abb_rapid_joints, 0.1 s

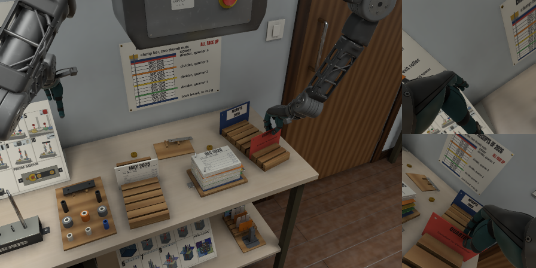R joints -40 65 -50 96 -89 -42 141, 96 -372 110, 13 1 -99, 97 18 13, 9, tips 15 35 124, 23 59 126, 6 59 125, -10 40 66. L joints -54 35 13 134 18 -45 22, 284 348 295, 0 0 -100, -100 0 0, 96, tips 15 12 123, 21 -106 124, 4 -106 125, -13 -107 122. Torso joints 682. Base. Camera -777 295 915, 73 -31 -61, -39 -92 0
T_ROB_R: MoveAbsJ [-39.9,64.7,-50.2,96.3,-88.5,-42.0,141.3], vmax, fine, tool0;
T_ROB_R: g_MoveTo 8.5;
T_ROB_R: Set_thumb [15.0,35.3,124.2];
T_ROB_R: Set_index [23.4,58.9,125.5];
T_ROB_R: Set_middle [6.4,58.8,125.5];
T_ROB_R: Set_ring [-9.9,40.4,66.3];
T_ROB_L: MoveAbsJ [-53.7,34.5,13.1,134.3,18.0,-45.1,21.7], vmax, fine, tool0;
T_ROB_L: g_MoveTo 96.0;
T_ROB_L: Set_thumb [15.1,12.0,123.1];
T_ROB_L: Set_index [21.1,-105.7,124.2];
T_ROB_L: Set_middle [4.0,-106.2,125.3];
T_ROB_L: Set_ring [-12.5,-106.9,121.5];
Set_torso [681.8];
Set_base [0.0,0.0,0.0];

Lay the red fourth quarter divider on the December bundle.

T_ROB_R: MoveAbsJ [-39.6,64.2,-50.3,95.6,-88.9,-41.8,141.6], vmax, fine, tool0;
T_ROB_R: Set_thumb [15.0,35.1,124.3];
T_ROB_R: Set_index [23.3,59.2,124.8];
T_ROB_R: Set_middle [6.4,58.8,125.8];
T_ROB_R: Set_ring [-9.9,40.4,66.4];
Set_base [0.0,0.1,0.0];
